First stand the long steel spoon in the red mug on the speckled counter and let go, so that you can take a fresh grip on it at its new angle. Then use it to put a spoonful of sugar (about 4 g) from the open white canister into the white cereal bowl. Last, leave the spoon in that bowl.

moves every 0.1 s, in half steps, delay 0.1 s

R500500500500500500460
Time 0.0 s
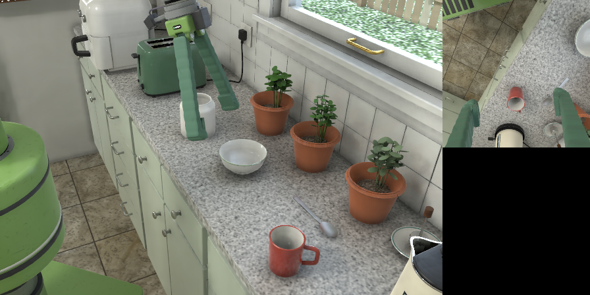C532 R496611448528594481541506591140e390486453

R502502502502504500460
R507506503504512499460
R513512505506524499500
R521518510510536498500
R528522515513550495460
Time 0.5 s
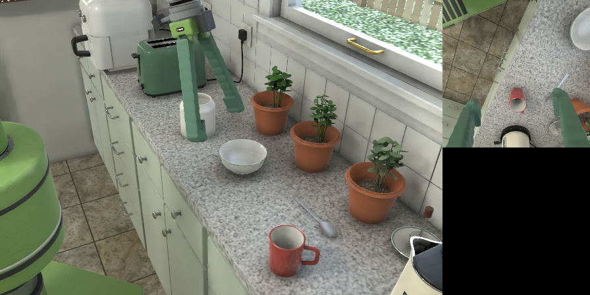C532 R498613449526595481553502585132e393487453

R532528518515562495460
R537532519517570494460
R539534520517572492460
R539534520514572491460
R537532521514574491460
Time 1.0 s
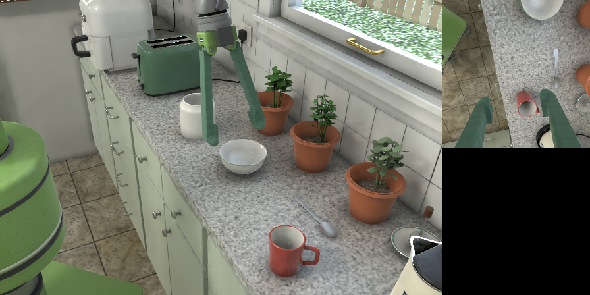C532 R508621454519596482592489537088e407493456

R539534520514574491460
R539534518512574491460
R539534518512574491465
R539532520512574489500
R539532520512574489500
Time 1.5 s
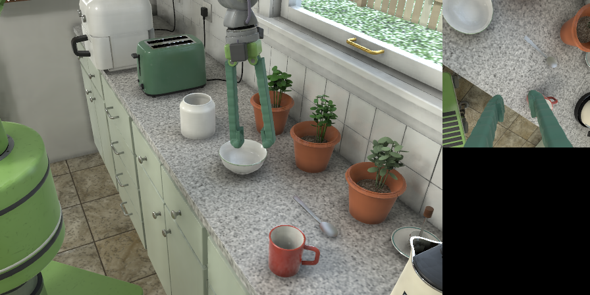C532 R518630460513598482593482467043e423503460

R537532521510576490500
R539534520510576488500
R539534520510574488500
R539532518510574488500
R539534518508576488500
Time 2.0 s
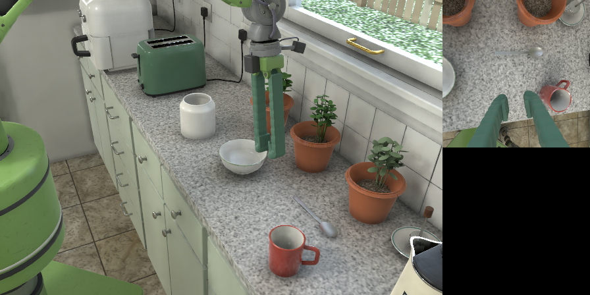C532 R529639466509598483545481413031e435514463

R539534520508576488500
R539534520510574488500
R539532518510574488500
R539532518508576488500
R539534520508576488500
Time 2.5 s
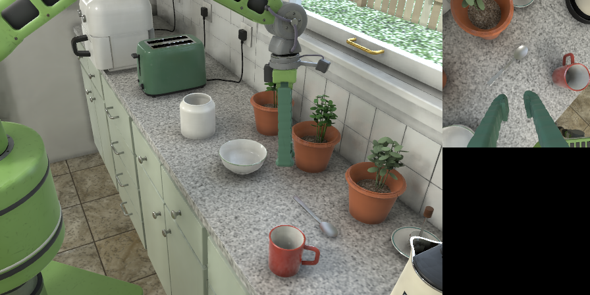C532 R540648471507599485475487404031e446528466

R539536520508574488500
R539542518508570488500
R538552514508564488500
R533558511506552491500
R528554506505540493500
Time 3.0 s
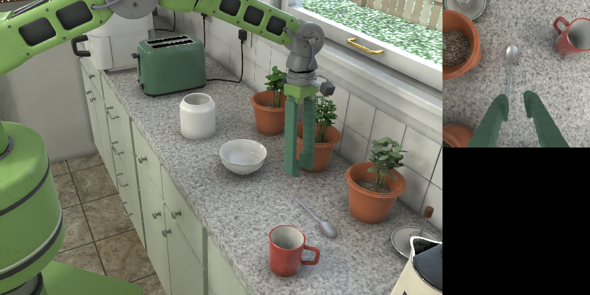C532 R550660476506599487420497440031e455545468

R521544504503526495500
R513532503501516496500
R506518501502508498500
hold
hold
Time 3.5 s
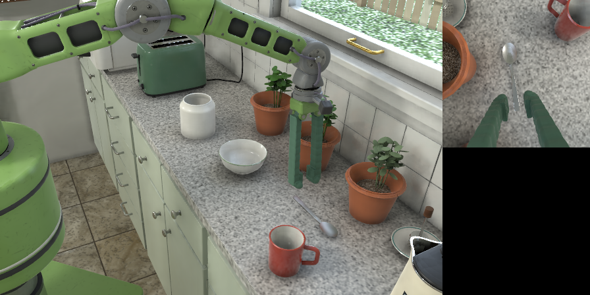C532 R554669477506599488410499456031e459557469

R500500500
R500508502
R502520500
R504538499
R504552499
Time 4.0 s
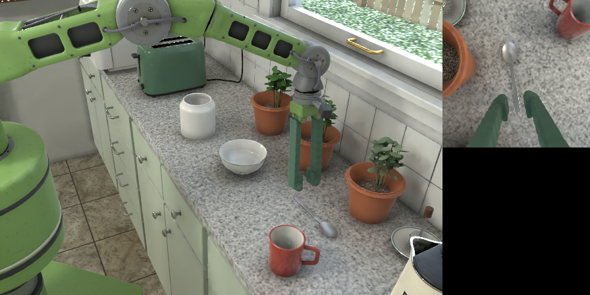C532 R554672477506599488410500455031e459558469

R506554501500502498500
R504548501
R502538500
R502528500
R502518500
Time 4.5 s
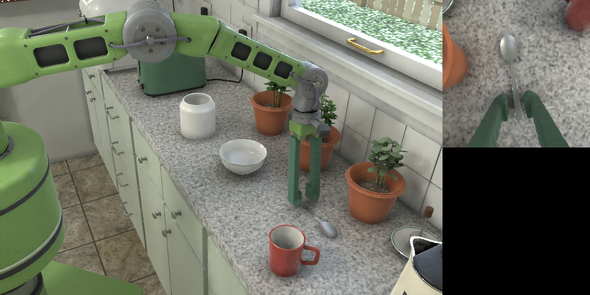C532 R555685477506599487410500456031e461568469

R500514500
R500510500
R500506500
hold
hold
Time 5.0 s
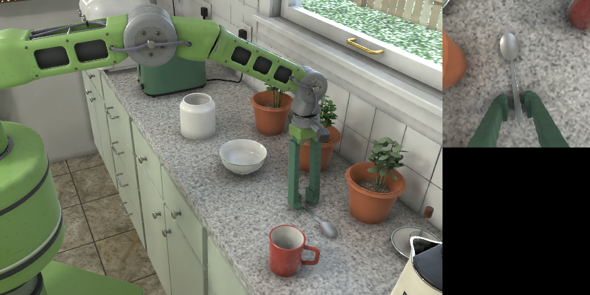C532 R555687477506599487410500456031e462570469

R500508500500500500490
R500508500500500500490
R500506500500500500490
hold
hold
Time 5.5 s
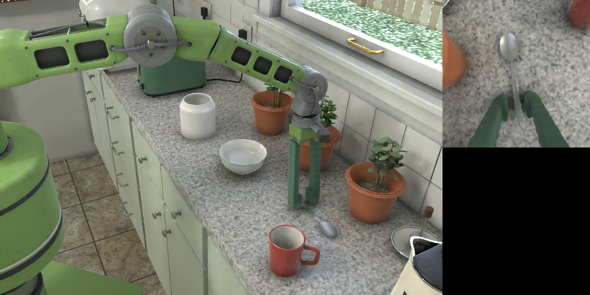C532 R555687477506599488410500456029e462570469

R502508502500500500473
R502508502
hold
hold
hold
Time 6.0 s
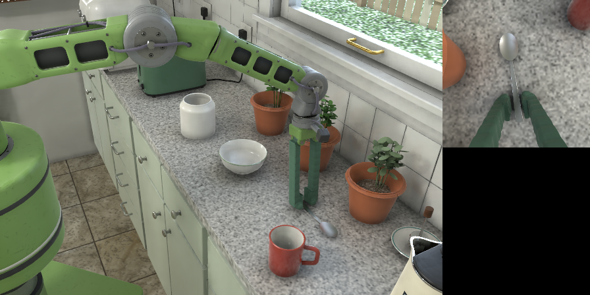C532 R555687477506599488410500456021e462570469

hold
hold
hold
hold
R498504498
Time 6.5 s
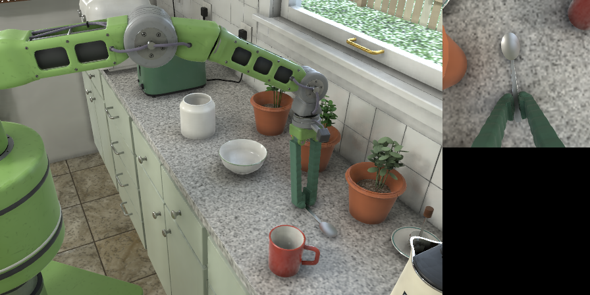C532 R555687477506599488410500456008e462570469

R498500498
R498490498
R500476500
R500456498498498500500
R499440496496494501500
